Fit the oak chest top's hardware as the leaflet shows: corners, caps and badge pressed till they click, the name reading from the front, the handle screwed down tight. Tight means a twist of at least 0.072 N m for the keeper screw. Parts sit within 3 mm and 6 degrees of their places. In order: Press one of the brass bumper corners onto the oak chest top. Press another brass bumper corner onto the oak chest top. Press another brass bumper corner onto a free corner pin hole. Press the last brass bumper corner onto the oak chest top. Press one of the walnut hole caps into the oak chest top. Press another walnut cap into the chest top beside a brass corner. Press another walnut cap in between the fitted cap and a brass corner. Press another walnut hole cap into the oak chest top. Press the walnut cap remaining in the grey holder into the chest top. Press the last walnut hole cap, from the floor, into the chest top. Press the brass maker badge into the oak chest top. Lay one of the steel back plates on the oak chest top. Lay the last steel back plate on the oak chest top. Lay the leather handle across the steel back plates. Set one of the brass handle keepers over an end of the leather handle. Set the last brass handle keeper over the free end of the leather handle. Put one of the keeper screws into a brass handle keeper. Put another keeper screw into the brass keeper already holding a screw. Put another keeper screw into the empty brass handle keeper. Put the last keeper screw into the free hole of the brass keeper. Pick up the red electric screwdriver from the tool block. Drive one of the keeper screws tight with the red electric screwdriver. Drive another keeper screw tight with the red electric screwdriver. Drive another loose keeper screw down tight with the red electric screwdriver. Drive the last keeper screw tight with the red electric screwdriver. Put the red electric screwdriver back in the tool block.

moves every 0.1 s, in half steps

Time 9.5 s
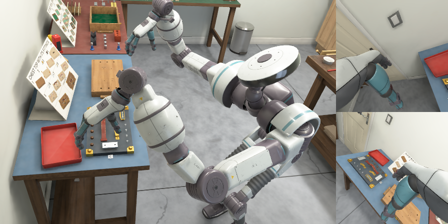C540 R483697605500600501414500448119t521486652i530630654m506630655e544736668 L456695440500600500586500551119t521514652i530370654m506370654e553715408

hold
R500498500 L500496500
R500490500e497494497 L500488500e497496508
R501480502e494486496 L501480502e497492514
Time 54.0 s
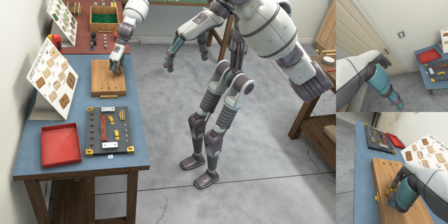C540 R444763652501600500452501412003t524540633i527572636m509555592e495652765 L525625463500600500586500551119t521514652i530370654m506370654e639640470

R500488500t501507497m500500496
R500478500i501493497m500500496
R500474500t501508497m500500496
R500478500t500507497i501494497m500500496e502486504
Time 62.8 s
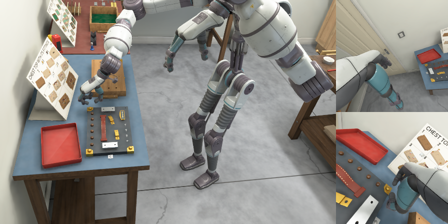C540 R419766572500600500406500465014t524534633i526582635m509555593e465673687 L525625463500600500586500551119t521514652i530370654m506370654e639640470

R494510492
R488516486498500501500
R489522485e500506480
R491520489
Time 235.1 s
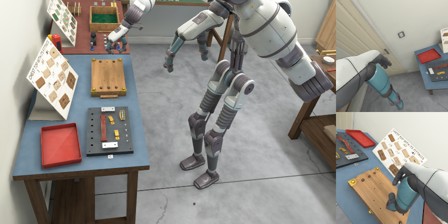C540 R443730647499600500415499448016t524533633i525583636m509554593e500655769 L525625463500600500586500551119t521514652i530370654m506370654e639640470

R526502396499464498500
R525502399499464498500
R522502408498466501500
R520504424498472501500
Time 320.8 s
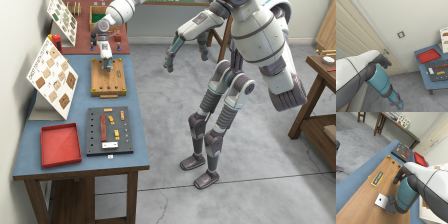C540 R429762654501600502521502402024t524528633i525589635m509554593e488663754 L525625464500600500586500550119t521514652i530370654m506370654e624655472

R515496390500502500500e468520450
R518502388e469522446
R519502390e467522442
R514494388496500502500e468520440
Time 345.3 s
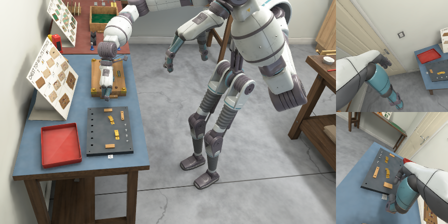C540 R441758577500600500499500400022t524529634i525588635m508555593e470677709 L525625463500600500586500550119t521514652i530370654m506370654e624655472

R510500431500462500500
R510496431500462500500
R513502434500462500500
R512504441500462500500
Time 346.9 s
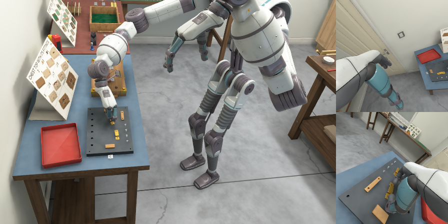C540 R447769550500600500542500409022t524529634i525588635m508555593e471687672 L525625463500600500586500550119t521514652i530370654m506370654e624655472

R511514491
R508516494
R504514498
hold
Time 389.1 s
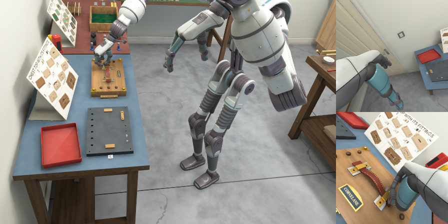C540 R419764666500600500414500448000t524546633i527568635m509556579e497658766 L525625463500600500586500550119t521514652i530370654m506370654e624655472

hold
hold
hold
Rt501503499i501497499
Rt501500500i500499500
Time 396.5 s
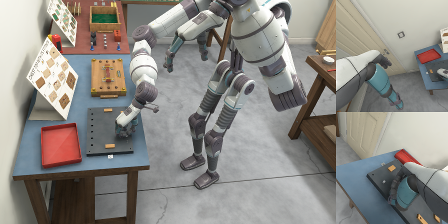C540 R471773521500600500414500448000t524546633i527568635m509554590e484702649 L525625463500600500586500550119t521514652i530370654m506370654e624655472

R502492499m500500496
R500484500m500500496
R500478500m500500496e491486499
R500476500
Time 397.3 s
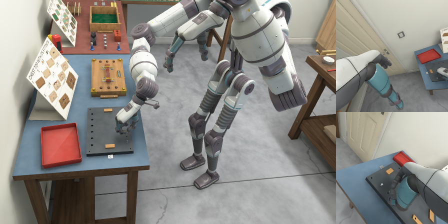C540 R471767521500600500414499448000t524546633i527568635m509554581e482699649 L525625463500600500586500550119t521514652i530370654m506370654e624655472

hold
R499484503m500502499
R498466505
R496440512e479474513
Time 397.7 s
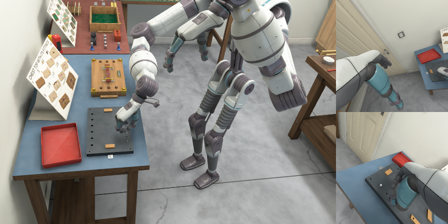C540 R471763521499600500414499448000t524546633i527568635m509556579e481698650 L525625463500600500586500550119t521514652i530370654m506370654e624655472

R496428521e474468520
R488434540e473470539
R482452562e475478558
R479474578e477486575
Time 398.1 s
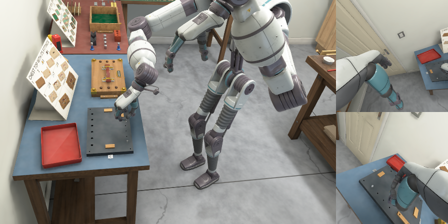C540 R469751527499600499414499448000t524546633i527568635m509556579e475692658 L525625463500600500586500550119t521514652i530370654m506370654e624655472

R477492585e481492584
R475500586e486494586
R475500586e489492587
R476502588e493488587
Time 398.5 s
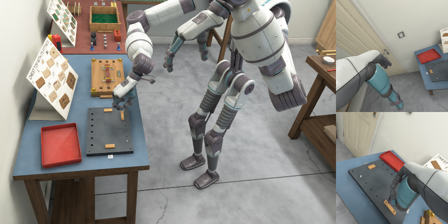C540 R464749545499600499414499448000t524546633i527568635m509556579e472690676 L525625463500600500586500550119t521514652i530370654m506370654e624655472

R476502588e496488588
R475498586e498484588
R478502587501500497500e501484586
R475502586e503482585
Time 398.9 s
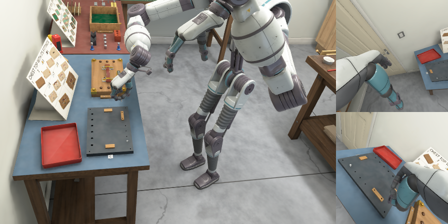C540 R459749566500600499414499448000t524546633i527568635m509556579e471687695 L525625463500600500586500550119t521514652i530370654m506370654e624655472

R475500586e508480586
R478502587e509478585
R475498586e511474584
R475500586e515474583
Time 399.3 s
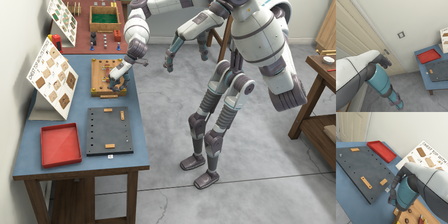C540 R454749585500600500414500448000t524546633i527568635m509556579e473683714 L525625463500600500586500550119t521514652i530370654m506370654e624655472

R475500586e519472581
R475500586e521470580
R478502587e524468579
R476502588e525468576
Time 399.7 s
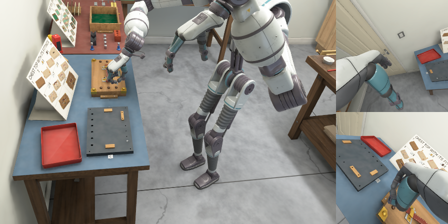C540 R449749603500600500414500448000t524546633i527568635m509556579e478677731 L525625463500600500586500550119t521514652i530370654m506370654e624655472

R475498586e529464575
R478502587e530464572
R475500586e533462569
R476504588e534462566
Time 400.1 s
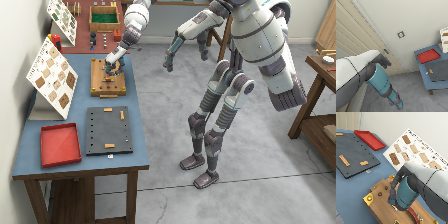C540 R444749622500600500414500448000t524546633i527568635m509556579e484669747 L525625463500600500586500550119t521514652i530370654m506370654e624655472

R475500586
R477500585
R475498586
R476500588
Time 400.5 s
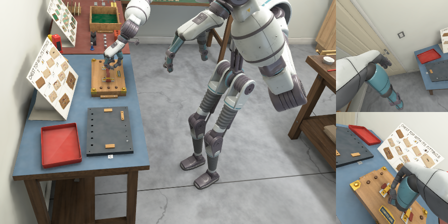C540 R439749640500600500414500448000t524546633i527568635m509556579e492661760 L525625463500600500586500550119t521514652i530370654m506370654e624655472

R476502588
R477502585
R477502579
R482512566
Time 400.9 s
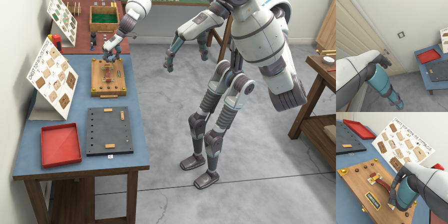C540 R434749658500600500414500448000t524546633i527568635m509556579e500653769 L525625463500600500586500550119t521514652i530370654m506370654e624655472

R487522551
R489536537
R493544525
R495542515
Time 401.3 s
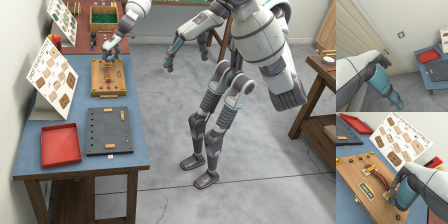C540 R432756667501600500414500448000t524546633i527568635m509556579e502652772 L525625463500600500586500550119t521514652i530370654m506370654e624655472

R498532510
R498518505
hold
R500500500
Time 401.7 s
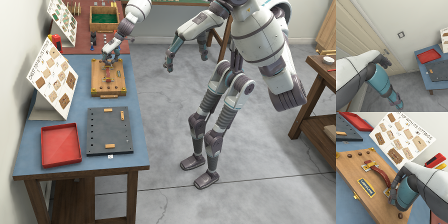C540 R431760668501600500414500448000t524546633i527568635m509556579e502653771 L525625463500600500586500550119t521514652i530370654m506370654e624655472

hold
R500500500
hold
R500502500
R502506499503500501500
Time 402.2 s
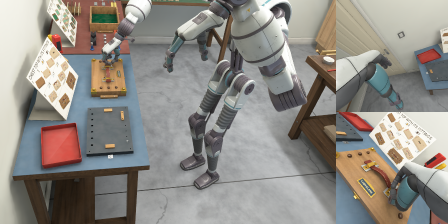C540 R431761668500600500414500448000t524546633i527568635m509556579e502653771 L525625463500600500586500550119t521514652i530370654m506370654e624655472

R502508499503500503500
R502510499
R500510500
R500510500
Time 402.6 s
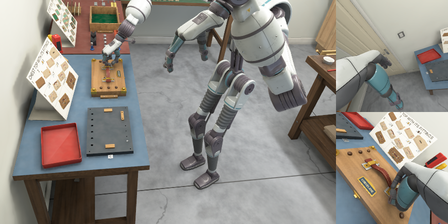C540 R431763668499600501414500448000t524546633i527568635m509556579e502655771 L525625463500600500586500550119t521514652i530370654m506370654e624655472

R500508500
R500508500
R500506500
R500504500
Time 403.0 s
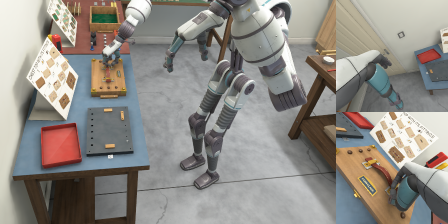C540 R431764668499600501414500448000t524546633i527568635m509556579e501655770 L525625463500600500586500550119t521514652i530370654m506370654e624655472

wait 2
Rt501504498i501496498
Rt500501499i500499499
Rt500499500i500501500
hold
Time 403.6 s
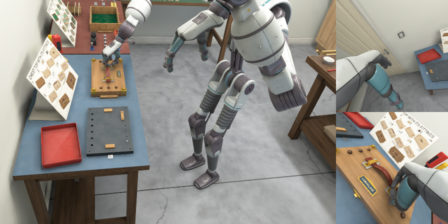C540 R431764668499600501414500448000t524545633i527568635m509556579e501655770 L525625463500600500586500550119t521514652i530370654m506370654e624655472

Rt500499500i500502500
Rt500496500i499505500m500499505
Rt500495500i499506500m500500507
Rt500497500m500500507
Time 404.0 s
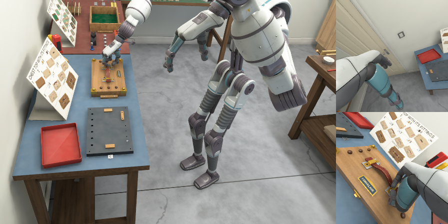C540 R431764668499600501414500448002t524542633i527573635m509555583e501655770 L525625463500600500586500550119t521514652i530370654m506370654e624655472

Rm499500507
Rm499499506
Rm500499505
hold
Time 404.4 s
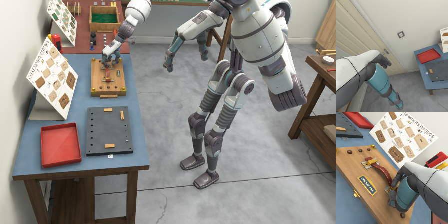C540 R431764668499600501414500448004t524541633i526575635m508555590e501655770 L525625463500600500586500550119t521514652i530370654m506370654e624655472

R500498500t501499500i500502500m500500502
R500484500t501498500
R500468496t500498500
R508460473e494488496
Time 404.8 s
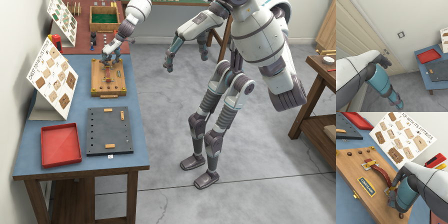C540 R431761668499600501414500448006t524540633i527577635m508555593e502654771 L525625463500600500586500550119t521514652i530370654m506370654e624655472

R516464446
R522476417
R529496399502500499500
R530502390
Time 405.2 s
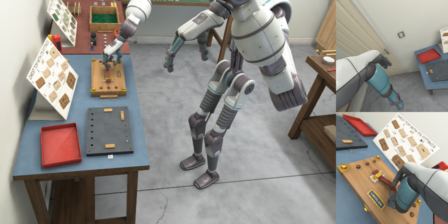C540 R436756652499600501414500448006t524539633i527577635m508555593e496658765 L525625463500600500586500550119t521514652i530370654m506370654e624655472

R529500388
R530500390e454548431
R532500391e454546426
R532500391e459548422
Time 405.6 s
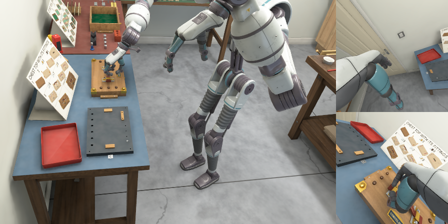C540 R442756629499600502414500449006t524539633i527577635m508555593e487669750 L525625463500600500586500550119t521514652i530370654m506370654e624655472

R532500389e461550417
R530498390498500501500e464546413
R531502392e468546409
R531502392500500500500e471544404
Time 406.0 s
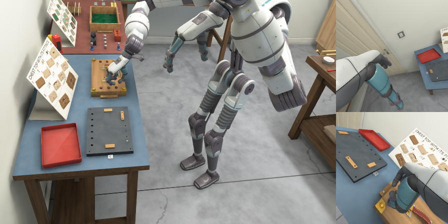C540 R448757608499600501414500449006t524539633i527577635m508555593e479679732 L525625463500600500586500550119t521514652i530370654m506370654e624655472

R530500390e475540400
R532502391500500500500e479540398
R530498390e483534397
R532502391e486534395
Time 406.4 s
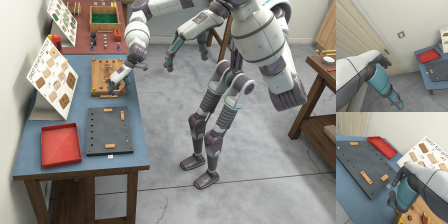C540 R454756585500600501414500449006t524539633i527577635m508555593e474687710 L525625463500600500586500550119t521514652i530370654m506370654e624655472

R532500391e490530394
R532500391e496526393
R531500392e501522393
R531500392498500501500e505518392
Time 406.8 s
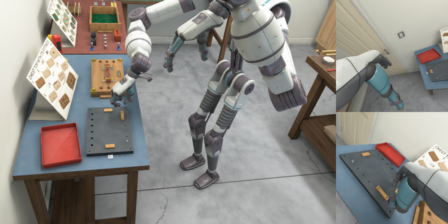C540 R462757559500600501414501449006t524539633i527577635m508555593e473693686 L525625463500600500586500550119t521514652i530370654m506370654e624655472

R532504391e509518392
R531502392e514514392
R531498392e518510393
R531498392e522506393
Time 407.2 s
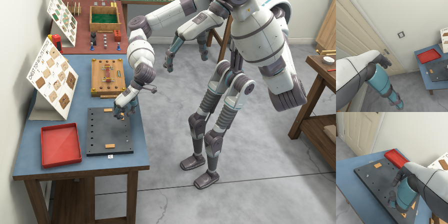C540 R468757536500600501414501449006t524539633i527577635m508555593e476696663 L525625463500600500586500550119t521514652i530370654m506370654e624655472

R532506395e528506397
R526528411e534512414
R520550433e534520436
R512554462e526522463
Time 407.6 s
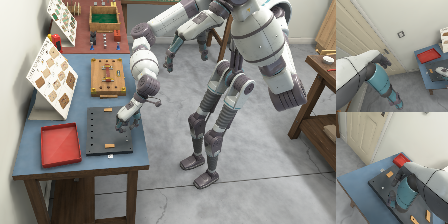C540 R474763516500600501414501449006t524539633i527577635m508555593e483698644 L525625463500600500586500550119t521514652i530370654m506370654e624655472

R505540485
R498520496
hold
hold
